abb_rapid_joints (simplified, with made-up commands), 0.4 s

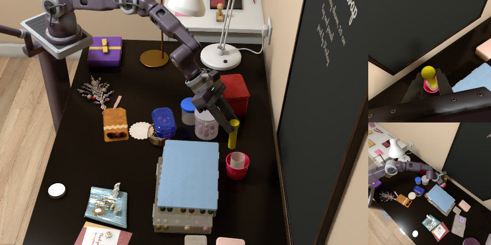R joints -18 68 -23 42 44 33 148, 819 123 219, 64 23 -73, 33 -94 0, 29. Camera 1515 -739 1278, -52 50 -69, 68 73 1
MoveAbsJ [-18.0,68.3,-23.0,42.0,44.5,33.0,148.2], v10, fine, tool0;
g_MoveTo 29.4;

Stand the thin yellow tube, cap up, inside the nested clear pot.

MoveAbsJ [-18.0,75.8,-24.4,31.1,42.1,34.3,155.0], v150, fine, tool0;
g_MoveTo 24.4;
